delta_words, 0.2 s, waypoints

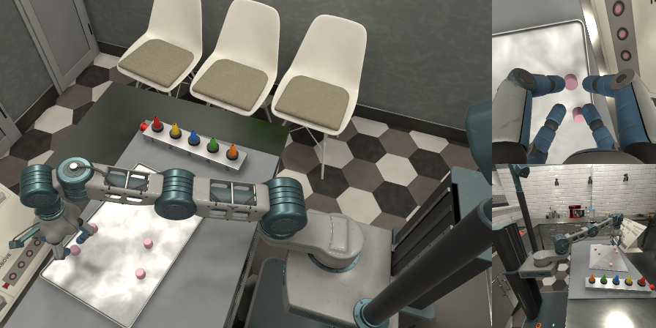R -428 903 414, -11 99 0, -15 -2 99, 39, tips 0 -29 157, 29 0 157, 0 29 157, -29 0 157. Base. Camera 993, 4 79 61, 100 -5 0

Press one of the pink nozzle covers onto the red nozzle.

R left 1 down 5 near 1 tipaway 0 close 1t500500500i500500500m500500500r500500500 B500500500
